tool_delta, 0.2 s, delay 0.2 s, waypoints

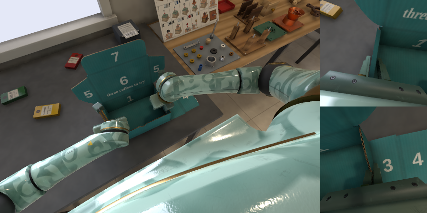R 7 594 340, -13 96 26, 89 0 45, 3. L -203 581 242, -37 79 49, 89 15 43, 20. Base. Head -30 61. Camera 611, 0 88 48, 100 0 0

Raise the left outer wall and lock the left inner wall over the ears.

R501501502499500501497 L511499491487503489497 B500500500
